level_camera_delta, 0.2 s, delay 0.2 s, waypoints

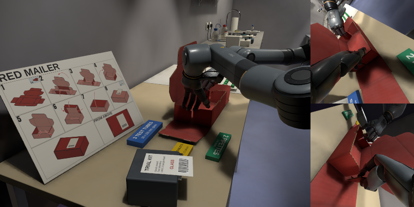R 224 349 1042, -42 88 23, -66 -13 -74, 0, tips 9 38 122, 24 50 124, 6 45 64, -14 43 57. L 118 340 782, -26 95 -14, -33 -23 -92, 0, tips 66 -95 80, 27 -81 105, 6 -78 110, -16 -79 106. Base. Camera 404, 0 36 93, 100 1 0

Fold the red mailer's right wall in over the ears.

R520450518486490493510t507488501i501516501m500499509r500497508 L498509498497499500500t500500500i500500501m500492502r500500501 B500500499
